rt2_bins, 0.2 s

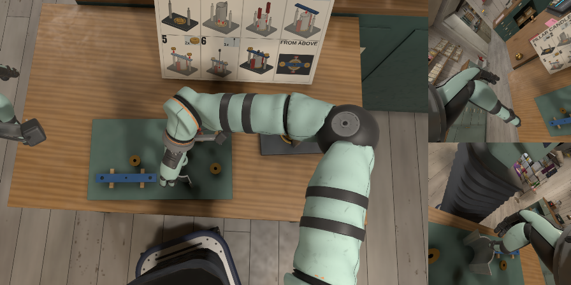R 366 -132 997, -1 -1 -100, -67 75 0, 19, tips 13 24 105, 18 55 105, 4 55 105. L 467 31 1350, 0 0 -100, -100 0 0, 81, tips 13 10 103, 18 -89 104, 3 -90 105. Base. Camera 226 -174 1829, 21 -7 -98, -32 -95 0

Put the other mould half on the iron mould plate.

0 128 130 122 128 128 127 197 128 128 128 128 128 128 128 128 128 128 128 128 128 128 128 0 128 128 128 128 128 128 128 128 128 128 128 128
